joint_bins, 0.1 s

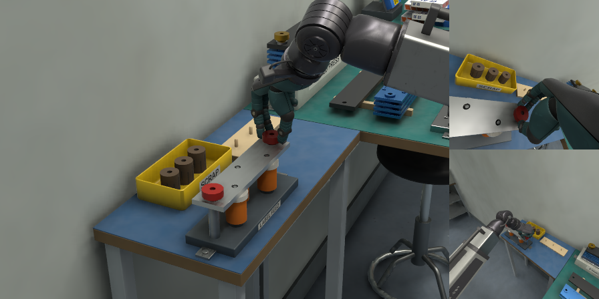R joints -26 104 71 -24 -76 42, 640 225 98, 0 0 -100, 97 -26 0, 20, tips 7 30 120, 24 65 123, 6 66 122, -8 30 71, -17 30 62. Torso joints 465. Base. Camera -22 962 575, 65 -61 -45, -70 -71 -4

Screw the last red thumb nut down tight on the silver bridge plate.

124 126 141 114 108 162 16 129 123 129 128 131 128 128 130 128 128 128 127 128 128 128 128 128 128 128
